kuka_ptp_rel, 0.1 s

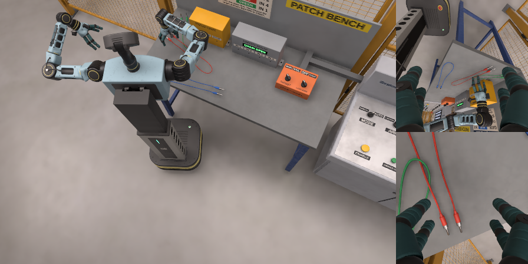R joints 69 22 -76 83 70 -93 -67, 501 -66 997, -1 1 -100, -58 82 1, 89, tips 19 -53 131, 19 52 131, -19 52 131, -19 -52 131. L joints -31 83 52 113 122 -97 -151, 364 333 1203, 2 -52 -85, 100 4 0, 112, tips 19 66 131, 19 -66 131, -19 -66 131, -19 66 131. Torso joints 814. Base. Camera -737 -539 2659, 32 13 -94, 6 -99 -12

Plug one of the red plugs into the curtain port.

R: PTP_REL {A1 0.28, A2 -2.15, A3 -0.29, A4 -5.81, A5 -0.29, A6 1.52, A7 -5.41}
R: GRIP(90.2)
